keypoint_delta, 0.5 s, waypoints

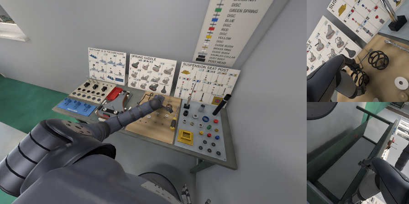R 233 745 -11, 52 30 80, -86 22 47, 96, tips 15 -12 123, 21 106 124, 4 106 125, -13 107 122, -28 104 102. L 50 623 519, -7 96 26, -42 21 -88, 38, tips 15 -17 124, 24 -69 126, 6 -72 126, -10 -40 66, -22 -39 60. Head 32 49. Camera 1448, 0 75 66, 100 0 0

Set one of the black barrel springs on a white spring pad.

R500500500t500500500r500500500 L500500500508496518492504482t501482497i499508497m499510497r500500495l501499495
